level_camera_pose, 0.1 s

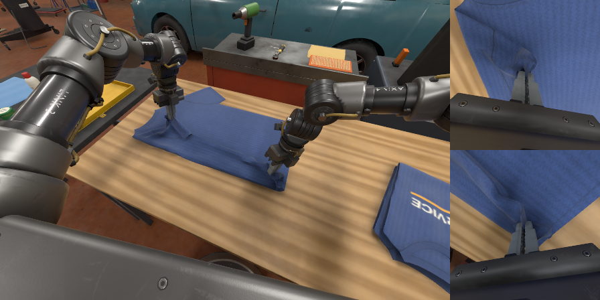R 168 517 318, -21 97 -9, 89 22 40, 4. L -232 488 577, -11 99 -11, 71 15 69, 4. Base. Head 12 52. Camera 561, 0 78 62, 100 0 0
R542629329479597491589522540004 L442622394489599489571515569004 B500500500 E500500

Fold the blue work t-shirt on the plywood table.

R542631330478597492592524531000 L443626396488599490574516565001
